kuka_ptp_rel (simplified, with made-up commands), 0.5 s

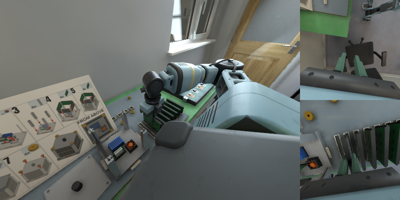R joints -44 98 73 133 91 -87 -119, 363 -356 886, 0 0 -100, -18 -98 0, 11. L joints 149 79 -83 122 116 -116 126, 346 381 1084, 0 0 -100, -97 25 0, 26. Torso joints 364. Base. Head -55 38. Camera 178 -71 1278, 45 -65 -62, -82 -57 0

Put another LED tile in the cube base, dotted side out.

R: PTP_REL {A1 10.55, A2 12.15, A3 5.32, A4 -4.12, A5 15.66, A6 -7.50, A7 8.30}
R: GRIP(0.0)
L: PTP_REL {A1 0.04, A2 -0.01, A3 0.03, A4 0.06, A5 0.06, A6 -0.01, A7 0.08}
